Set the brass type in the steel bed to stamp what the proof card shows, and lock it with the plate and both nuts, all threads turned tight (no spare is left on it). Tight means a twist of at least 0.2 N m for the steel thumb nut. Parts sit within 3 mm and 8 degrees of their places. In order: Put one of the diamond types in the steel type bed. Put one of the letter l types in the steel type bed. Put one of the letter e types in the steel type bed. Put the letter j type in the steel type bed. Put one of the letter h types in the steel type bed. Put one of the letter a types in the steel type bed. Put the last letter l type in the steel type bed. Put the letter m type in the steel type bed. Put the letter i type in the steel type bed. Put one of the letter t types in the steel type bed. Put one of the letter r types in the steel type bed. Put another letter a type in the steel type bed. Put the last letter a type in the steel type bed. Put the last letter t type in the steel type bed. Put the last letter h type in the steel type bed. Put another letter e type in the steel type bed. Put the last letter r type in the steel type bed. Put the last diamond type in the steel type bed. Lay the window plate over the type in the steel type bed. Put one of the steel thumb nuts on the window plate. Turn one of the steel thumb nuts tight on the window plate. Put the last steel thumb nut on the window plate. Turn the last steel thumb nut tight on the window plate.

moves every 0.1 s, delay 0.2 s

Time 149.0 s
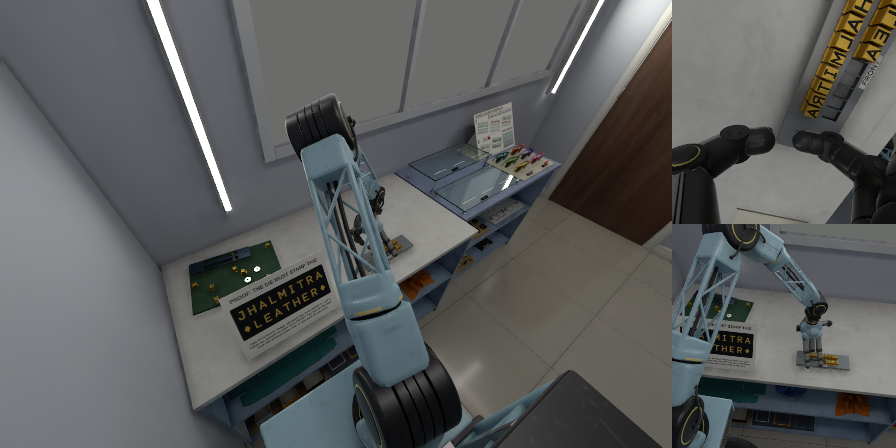C543 R524714443501600499577498437016t500479658i530622659m500518660r470623659e486558381

R433500490500483500500i500505496r500505496
R434500489500484501500
R434499489500485501500
R434500488500485501500
R433500487500485501500
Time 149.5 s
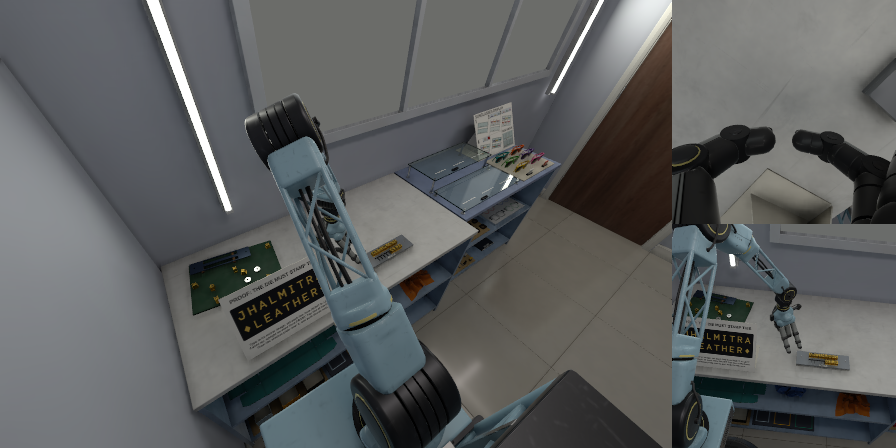C543 R484714438501600499594499466016t500479658i530624657m500518660r470624658e467555369

R435500487500485500500
R435500486500485500500
R434500485500486501500
R435500485501486501500
R435500485500486501500
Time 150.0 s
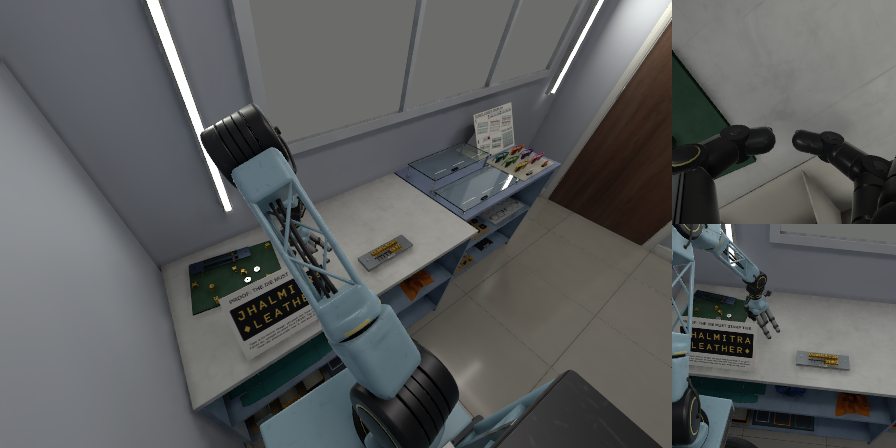C543 R449714431501600499600499493016t500479658i530625657m500518660r470623658e452556359

R434500484500487501500
R435501484500487501500
R438502483500487500500
R444505485500489500500
R453508487500491501500
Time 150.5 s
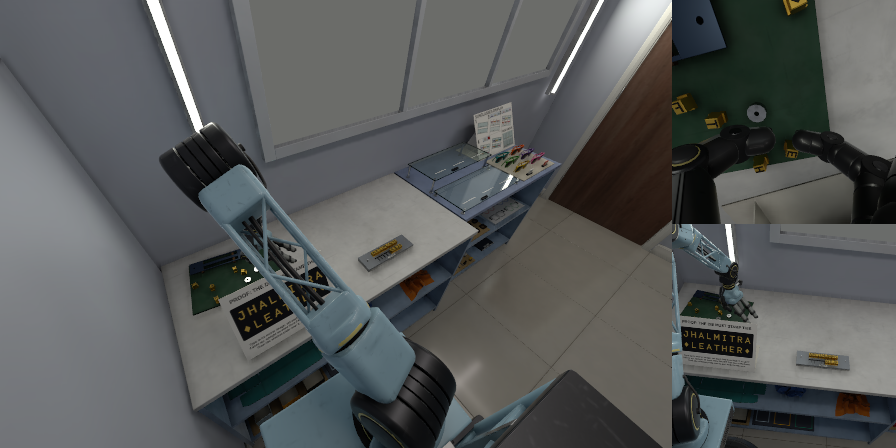C543 R417714424500600500599500516016t500479658i530625657m500518660r470623658e440560351

R469508492500494501500
R485507496
R495504499
R499501500500500501500
hold
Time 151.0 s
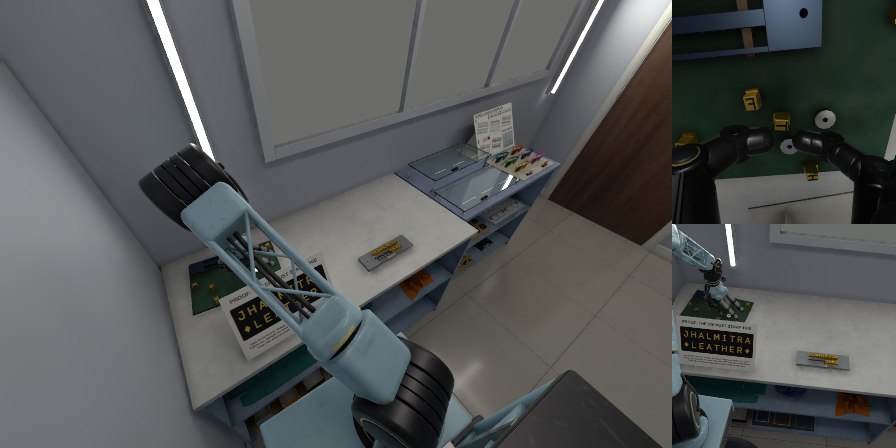C543 R399718420501600500596499528016t500479658i530625657m500518660r470623658e432567346

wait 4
R501500500
hold
hold
hold
R500505500
R500510500
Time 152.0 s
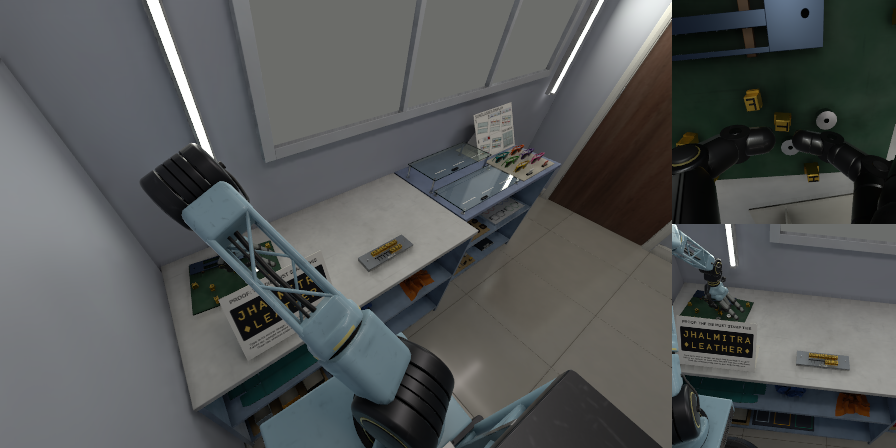C543 R399718420500600500596500528016t500479658i530625657m500518660r470623658e432567347

R500512500500499500500
R500510500
R501506500
R500503500t500502500m500498500
Rt500505500m500495500
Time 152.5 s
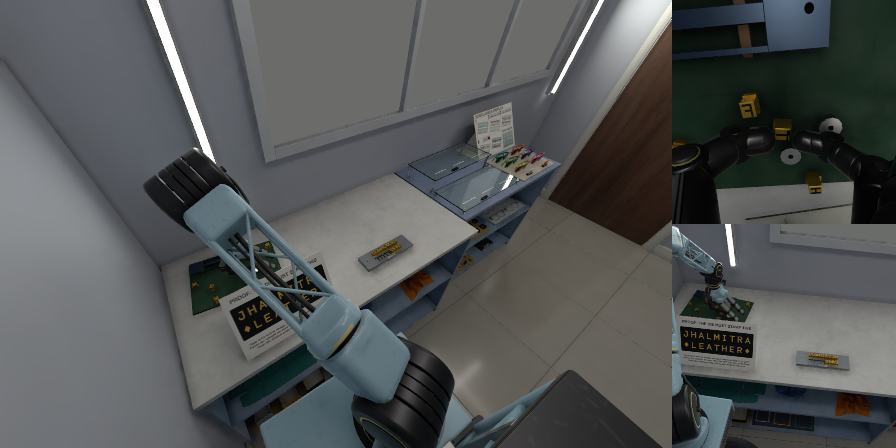C543 R399723420500600500596500529016t500479658i530625657m500518660r470623658e431570348

Rt500504498i500499501m500493497r500500499
Rt500505497i500496503m500491495r500497502
Rt500502498i500495504m500497498r500497503
Rt500503499m500497499
R500499500t500504498i500494504m500496498
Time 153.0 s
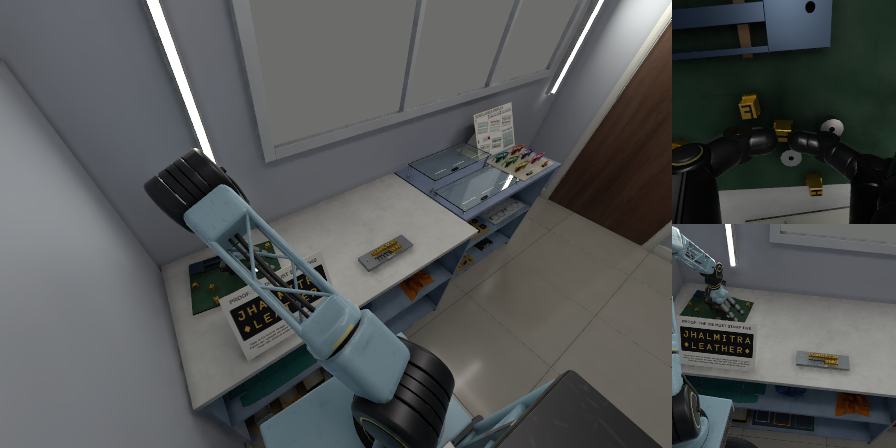C543 R399723420500600500596500529009t500482658i530621660m500514659r470617664e431570348

R500494500i500494505m500495498r500502498
R501488500t500505498i500494504m500494497r500501499
R501480500i500496503m500493497r500500499
R502477501t500506497i500496503m500492496r500501499
R510481503500497500500i500497503m500491496r500501499
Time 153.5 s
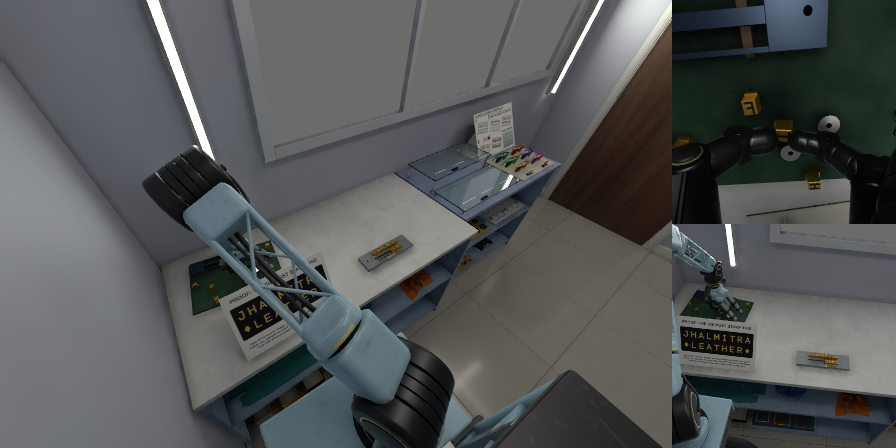C543 R399719420500600500596500529009t500483658i530613666m500515659r470615665e432567347

R523487506500494500500t500507496i500495503m500490495r500502499
R543491512500489500500m500489495r500501499
R558493516500484500500t500508496m500488494r500500499
R567496517499481500500t500509495i500494503m500487493r500498501
R570498517499479500500i500492504m500486493r500493505
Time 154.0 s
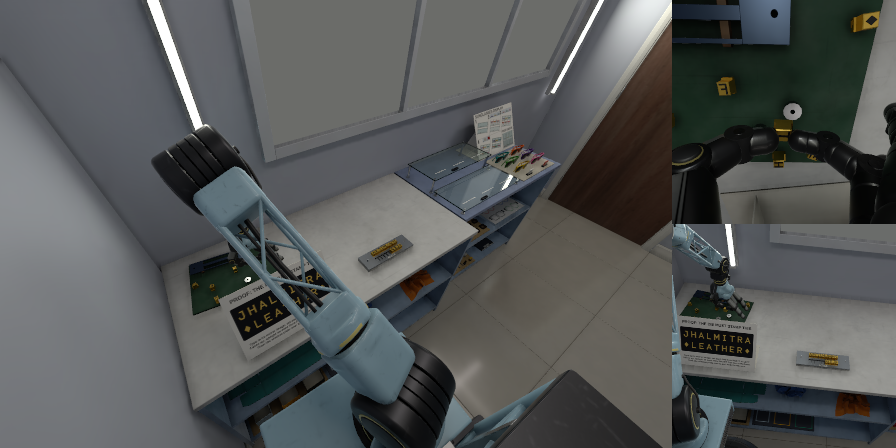C543 R413712423500600500591500540008t500483658i530607670m500514660r470614666e439560349

R570499516500479500500i500492504m500487493r500492505
R571499516500479500500t500508496i500494504m500488494r500492505
R571499515500479500500t500507496i500495503m500490494r500495503
R571500515499479499500i500496502m500490495r500494503
R569499514500478499500t500506497m500491496
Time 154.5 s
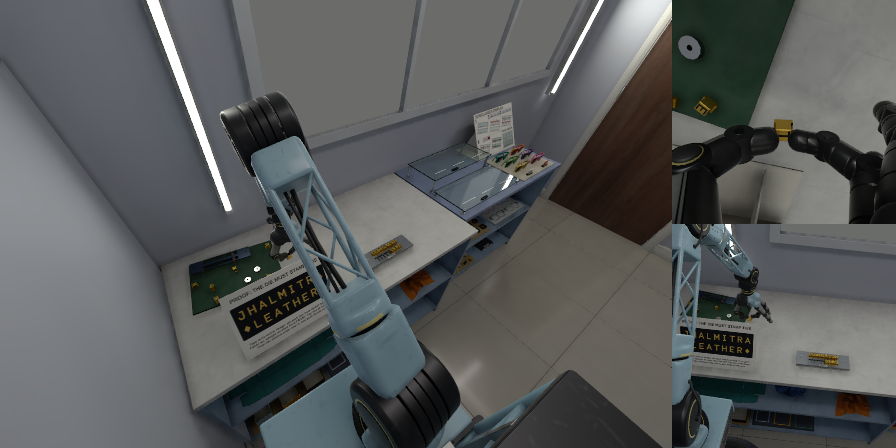C543 R450711432500600500569500573008t500483658i530599674m500514660r470605672e463551363

R568500513500478500500i500498501m500492496
R567500512500478500500r500496502
R566499511499478500500t500505497m500493496r500496502
R564499510499478500500
R565499510500478500500
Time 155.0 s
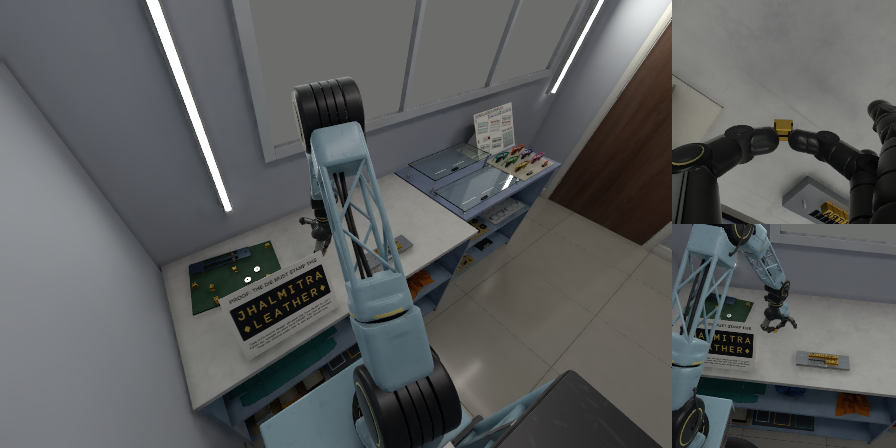C543 R486712438500600500533500594008t500483658i530595676m500514660r470598675e489547373

R566500509500477500500m500494497r500498500
R566500507500476500500
R565500506500475500500r500499500
R565500505500475500500t500504498
R564500504500475500500
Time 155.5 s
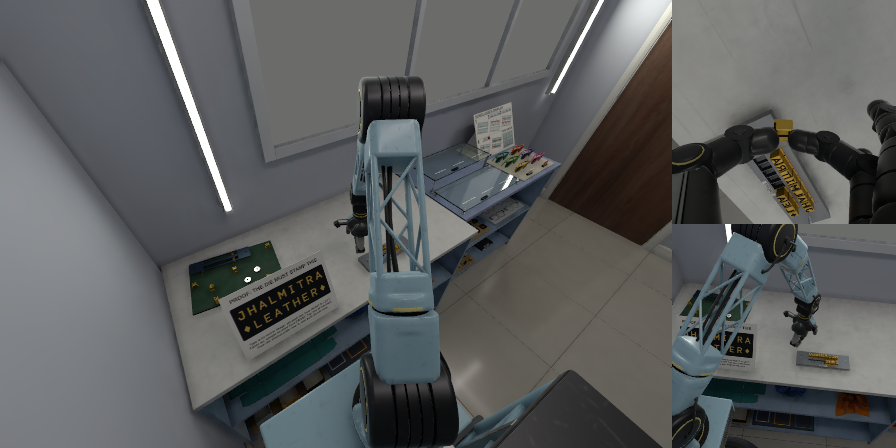C543 R522712442500600500490500599008t500483658i530595676m500514660r470594676e518547378

R558503503501476500500
R548506502501480500500
R531508501500487500500
R515508500500493499500
R505504500
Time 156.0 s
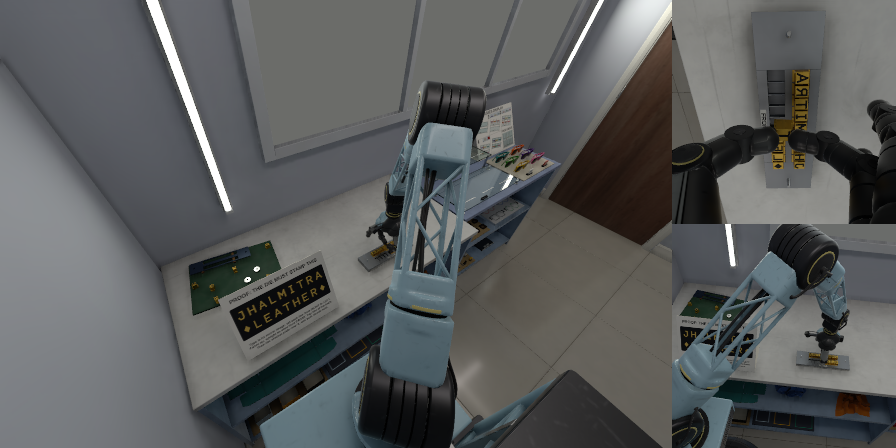C543 R552714443499600500448500586008t500483658i530595676m500514660r470594676e547551378

hold
hold
R500500500500500500500
hold
hold
R499502500501500500500
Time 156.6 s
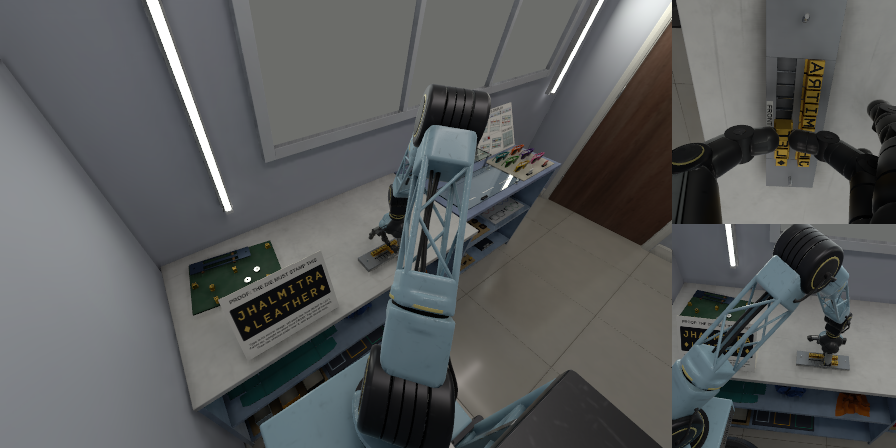C543 R554715443500600500446500584008t500483658i530595676m500514660r470594676e547551378

R499504500502500501500
R499506499
R500506499501500500500
R500506500
R500505500
R500505499
